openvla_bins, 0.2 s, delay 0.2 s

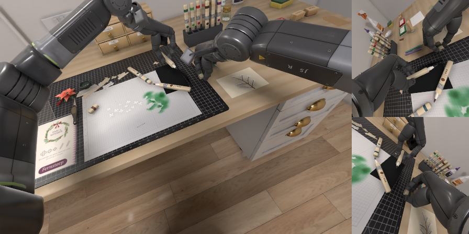R 89 -139 523, 8 48 88, -34 -81 47, 11, tips 14 33 125, 24 58 126, 6 60 126, -10 43 56, -22 42 51. L -31 -205 560, 13 62 77, -82 51 -27, 7, tips 13 -34 124, 24 -55 125, 7 -57 126, -10 -43 55, -22 -42 51. Camera 388, -14 -60 -79

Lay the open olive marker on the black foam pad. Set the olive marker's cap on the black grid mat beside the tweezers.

128 132 133 128 128 128 0 128 128 128 128 128 128 128 128 128 128 128 128 128 128 128 130 137 141 128 128 128 0 128 128 128 128 128 128 128 128 128 128 128 128 128 128 128
